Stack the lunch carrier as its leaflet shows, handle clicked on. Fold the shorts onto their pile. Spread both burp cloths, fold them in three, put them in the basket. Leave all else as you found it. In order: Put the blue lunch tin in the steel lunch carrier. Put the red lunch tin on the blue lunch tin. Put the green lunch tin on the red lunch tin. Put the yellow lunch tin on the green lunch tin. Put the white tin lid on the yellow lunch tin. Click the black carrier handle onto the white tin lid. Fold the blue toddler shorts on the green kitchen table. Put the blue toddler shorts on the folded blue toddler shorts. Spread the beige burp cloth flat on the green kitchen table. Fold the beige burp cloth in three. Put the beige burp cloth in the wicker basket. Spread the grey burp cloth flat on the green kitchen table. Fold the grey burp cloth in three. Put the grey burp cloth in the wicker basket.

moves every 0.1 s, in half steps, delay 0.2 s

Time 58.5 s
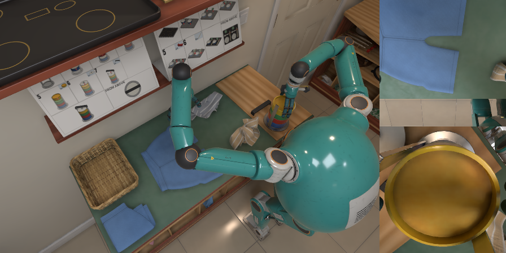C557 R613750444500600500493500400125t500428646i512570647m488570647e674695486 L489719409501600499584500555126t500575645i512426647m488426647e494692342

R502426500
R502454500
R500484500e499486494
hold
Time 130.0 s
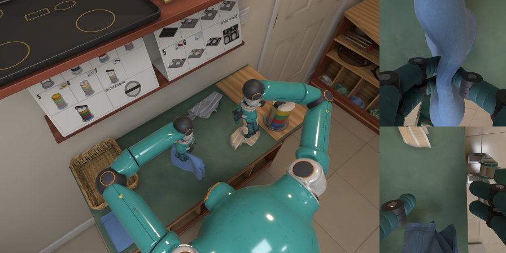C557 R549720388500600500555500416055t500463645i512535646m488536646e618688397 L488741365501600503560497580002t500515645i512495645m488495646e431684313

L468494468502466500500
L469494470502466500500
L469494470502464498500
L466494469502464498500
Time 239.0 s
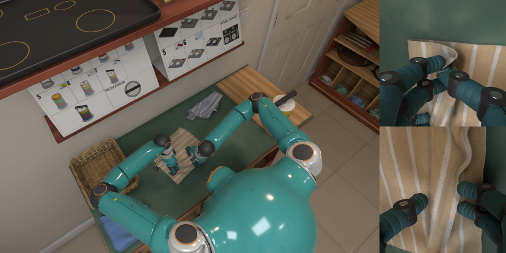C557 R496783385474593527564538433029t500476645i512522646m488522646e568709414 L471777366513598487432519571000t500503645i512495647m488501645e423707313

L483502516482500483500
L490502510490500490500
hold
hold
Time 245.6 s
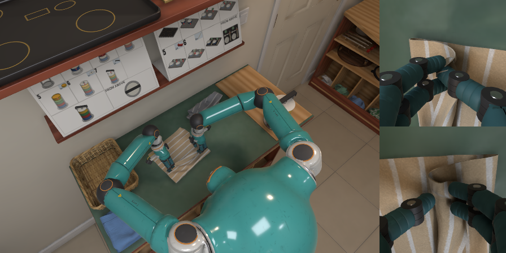C557 R503786402500600500569500428011t500485645i512512647m488514646e572704416 L468777369526593473436537567000t500503646i512495647m488502645e426709316

Ri500495500m500495500
Rt500504501i500495500m500495500
Rt500504501i500495500m500495500
Rt500504500i500495500m500495500
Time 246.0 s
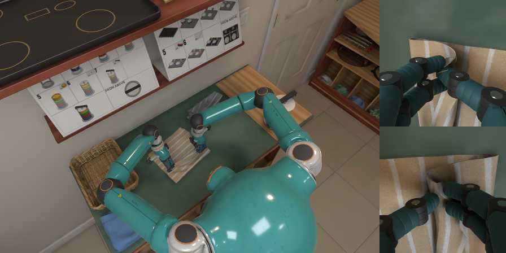C557 R503786402500600500569500428002t500488645i512507647m488509647e572704416 L468777369526593473436537567000t500503646i512495647m488502645e426709316

Rt500505500i500495500m500495500
Rt500506500i500495500m500495500
Rm500495499
Rt500503498i500496498m500498499
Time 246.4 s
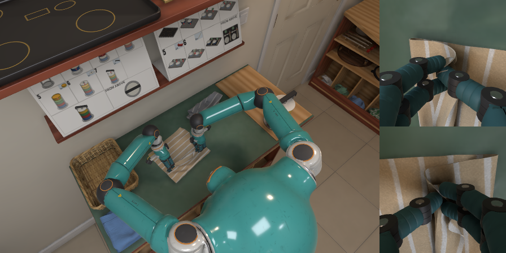C557 R503786402500600500569500428000t500491647i512505648m488504647e572704416 L468777369526593473436537567000t500503646i512495647m488502645e426709316

Rt500515492i500486493m500489495
Rt500526484i500477487m500481490
Rt500533478i500472483m500476486
hold
Rt500530480m500484490
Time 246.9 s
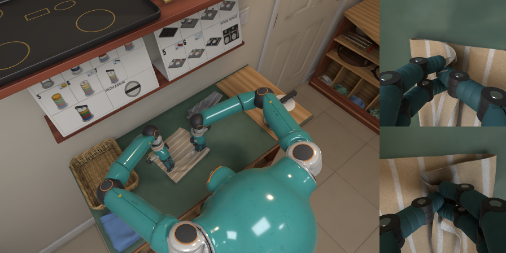C557 R503786402500600500569500428000t500494645i512504648m488496644e572704416 L468777369526593473436537567000t500503646i512495647m488502645e426709316

Rm500485490
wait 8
R505482497 L510492490508500507500
R511466494 L520484479516500515500
R516460490 L525482474516500517500
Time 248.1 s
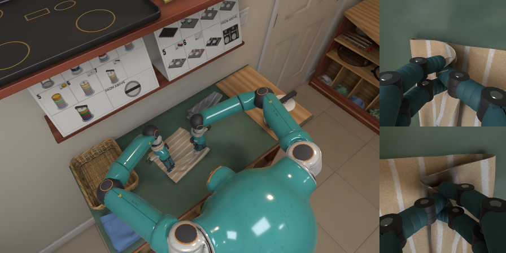C557 R503784402500600500569500428000t500496645i512504648m488494643e573704416 L468777368524594475435535568000t500503646i512495647m488502645e425709315

R521468485 L527486474513500513500
R525472482 L527488476513498512500
R528476479 L525490476513498512500
R528478477e519478504 L523490476511500512500
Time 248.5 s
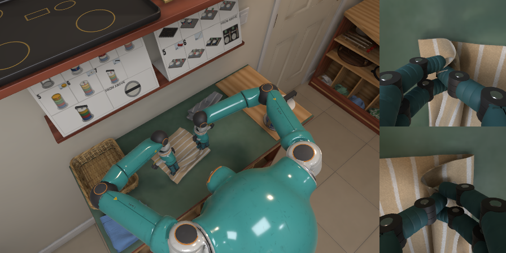C557 R507777399500600500569500428000t500496645i512504648m488494643e577699417 L474773363513598486432519571000t500503646i512495647m488502645e422705312

R526480480 L522490477510500510500
R516488488 L513494487
hold
L500500500500500500500
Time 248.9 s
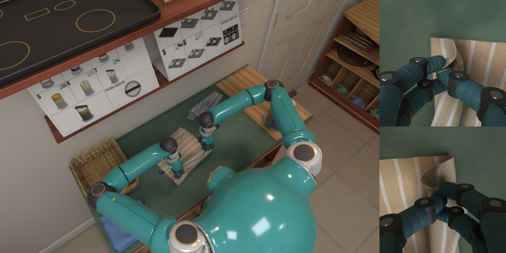C557 R513773395500600500569500428000t500496645i512504648m488494643e581696418 L478772358507600494431509572000t500503646i512495647m488502645e421703311

hold
hold
hold
R512500491500498498500 L510502488498500498500
R522502481497498497500 L521502475
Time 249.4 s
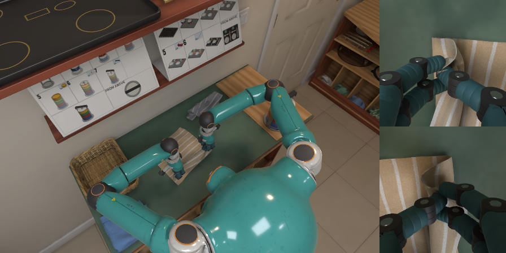C557 R513773395500600500569500428000t500496645i512504648m488494643e581696418 L478772358507600494431509572000t500503646i512495647m488502645e421703311

R525502476495500495500 L526500468498500498500
R525502476495502495500 L526500468497500497500
R524504478497500495500 L524502470495500497500
R525506476497500495500 L526506470495500497500
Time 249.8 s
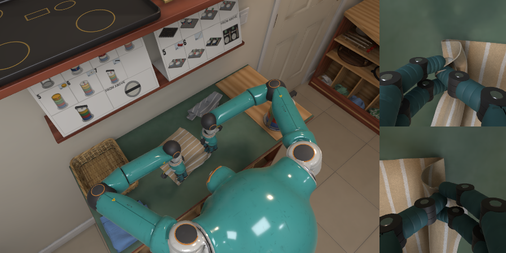C557 R517773391502600497569496428000t500496645i512504648m488494643e583696418 L482772353508599492431511572000t500503646i512495647m488502645e421704310

R525510476495500495500 L526510470495500495500
R524512478495500495500 L525512472494500493500
R522512479495500495500 L523514472492500493500
R520514479495500495500 L521516473492500493500e502510500
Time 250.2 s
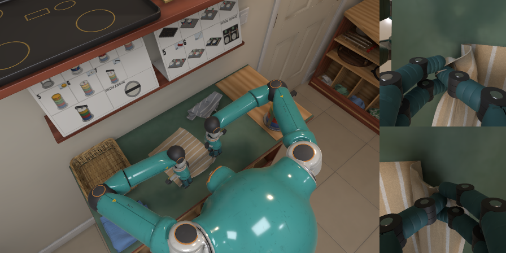C557 R523775385506600494569491428000t500496645i512504648m488494643e585697418 L488773346511599489431516571000t500503646i512495647m488502645e421707310

R520518479495500497500 L521518473492500493500
R520520479497500497500 L519520473494500493500
R518522482 L519524475495500495500
R517522482 L518528478495500497500
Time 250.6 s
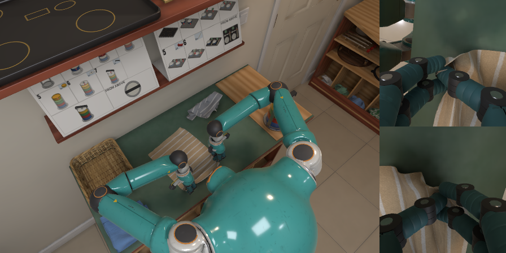C557 R527778380509599491569487429000t500496645i512504648m488494643e586700418 L493777340516597483432523570000t500503646i512495647m488502645e422710309

R517524484 L516528480497500497500
R515522486 L512526481497500497500
R508514492 L508516488
R503504497
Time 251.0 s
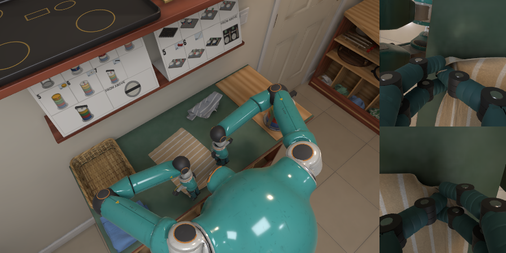C557 R531783377510599490569486429000t500496645i512504648m488494643e587703418 L497782335519596481433527570000t500503646i512495647m488502645e423715308

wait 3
Rt500524484i500477487m500490493 Lt500475483i500520489m500515491
Rt500505494i500495495m500508500 Lt500494494i500503496m500498498
Rt500484500i500515499m500526504 Lt500516499i500486499m500479501
Rt500478501i500521499m500527503 Lt500523500i500480500m500474502
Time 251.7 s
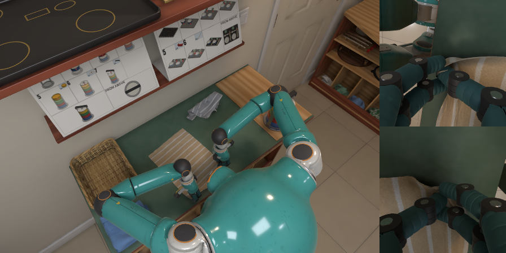C557 R532784376510599490569486429000t500496645i512504648m488494643e587704418 L498784334519596480434528569000t500503646i512495647m488502645e423716308

Rt500474502i500522499m500527504 Lt500527502i500478501m500470503
Rt500486501i500513500 Lt500517501i500487501m500482501
Rt500496500i500505500 Lt500505500i500495500m500494500
Lt500499500i500501500m500501500
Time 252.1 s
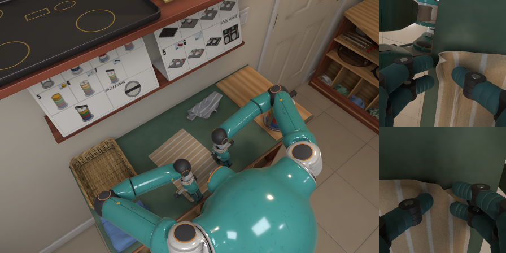C557 R532784376510599490569486429030t500474645i512523646m488520646e587704418 L497784334519596480433528569032t500525645i512476646m488476647e423716308

hold
Ri500499500 Li500501500
hold
hold
R501488496505500505500 L504488507508500508500
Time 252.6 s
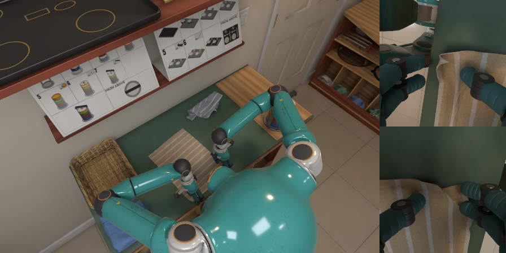C557 R532784376510599490569486429035t500473645i512525646m488525646e587704418 L497784334519596480433528569035t500527645i512475646m488475646e423716308

R502476491511500512500 L507476513518500517500
R502470489513500513500 L509470514520500518500
R502474489511500512500 L509474514518500517500
R501484494508500507500 L506484509511500512500
